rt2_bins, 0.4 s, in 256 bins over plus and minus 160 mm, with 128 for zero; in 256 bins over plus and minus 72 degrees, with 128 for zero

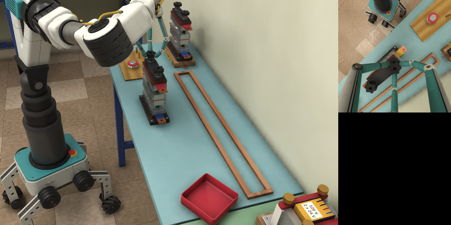R 334 -368 220, 0 0 -100, 100 -4 0, 30, tips 0 -21 199, 19 11 199, -19 11 199. Camera -305 -1292 828, 49 62 -61, 80 -60 4

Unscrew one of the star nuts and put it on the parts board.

0 128 127 128 128 128 129 232 128 128 128 128 128 128 128 128 128
